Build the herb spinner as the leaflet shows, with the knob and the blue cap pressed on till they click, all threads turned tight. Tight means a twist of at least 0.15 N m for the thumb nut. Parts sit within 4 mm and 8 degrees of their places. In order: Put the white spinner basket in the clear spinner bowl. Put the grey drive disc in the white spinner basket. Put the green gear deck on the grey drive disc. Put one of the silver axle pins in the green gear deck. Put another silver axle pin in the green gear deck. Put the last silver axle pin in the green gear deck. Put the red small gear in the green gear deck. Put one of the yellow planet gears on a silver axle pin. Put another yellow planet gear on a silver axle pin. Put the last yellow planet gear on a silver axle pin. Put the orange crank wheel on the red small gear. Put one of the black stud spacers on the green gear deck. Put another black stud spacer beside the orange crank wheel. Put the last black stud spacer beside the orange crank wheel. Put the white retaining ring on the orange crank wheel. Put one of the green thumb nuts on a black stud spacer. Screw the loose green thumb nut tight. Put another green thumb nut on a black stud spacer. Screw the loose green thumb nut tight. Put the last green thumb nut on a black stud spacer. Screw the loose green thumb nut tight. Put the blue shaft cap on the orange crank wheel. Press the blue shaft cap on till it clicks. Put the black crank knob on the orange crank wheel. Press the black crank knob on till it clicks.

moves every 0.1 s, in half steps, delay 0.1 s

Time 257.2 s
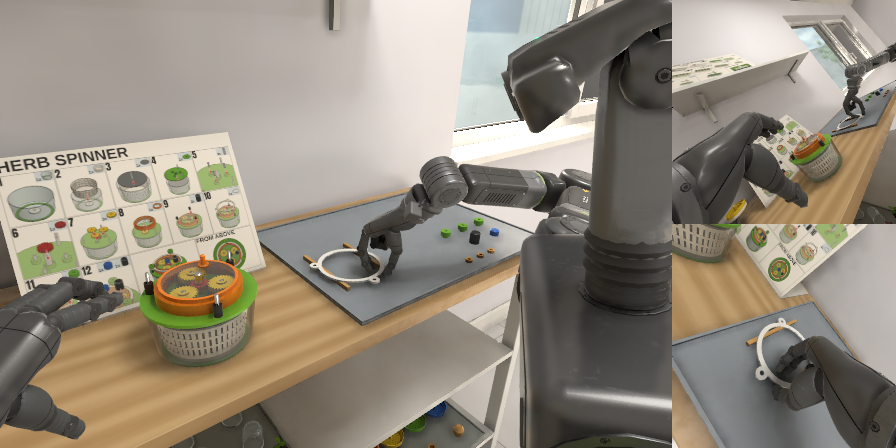C524 R523611444500600500412500548020t515529625i524565625m507564625r490541566l478539559e620574452 L442572330512564576490577436096t515512623i521394624m504394625r487393622l472396602e482559222

hold
hold
hold
Rt500505500i500495500m500495500
hold
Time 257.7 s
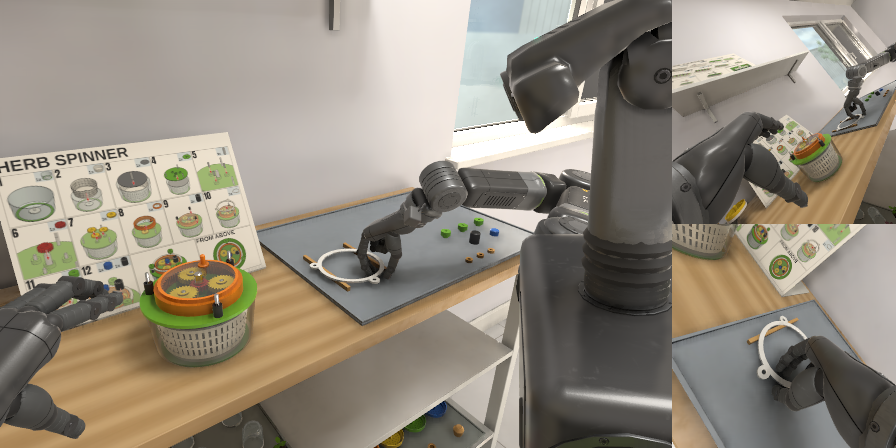C524 R523612444500600500412500548020t515529625i524564625m507564625r490541566l478539559e621574452 L442572330512564576490577437096t515512623i521394624m504394625r487393622l472396602e482559222

Rt500505500i500494500m500494500
Rt500505500i500494500m500494500
Rt500505500i500494500m500494500
Rt500501500i500494500m500499500
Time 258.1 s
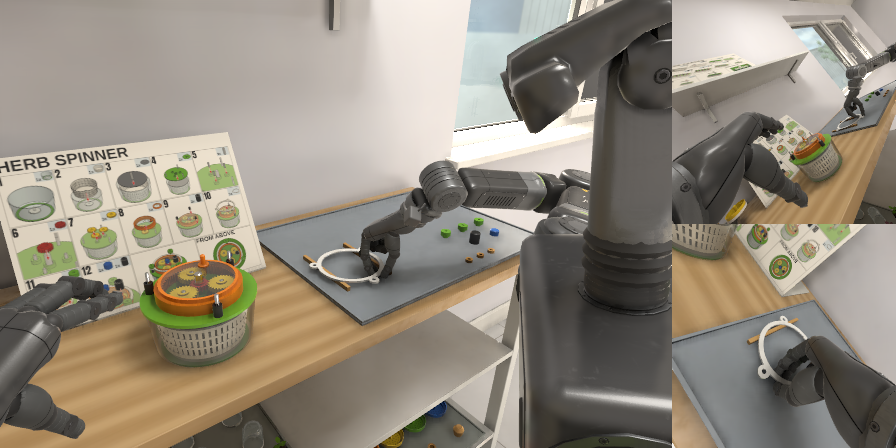C524 R523612444500600500412500548007t515535625i524557626m507556626r490541566l478539559e621574452 L442572330512564576490577437096t515512623i521394624m504394625r487393622l472396602e482559222

Rt501507498i499497499m499497498
Rt501514495i499495497m499494496r500500497l501501498
Rt502520492i498493496m499492495
Rt502518493m500492496r500500497l501500497
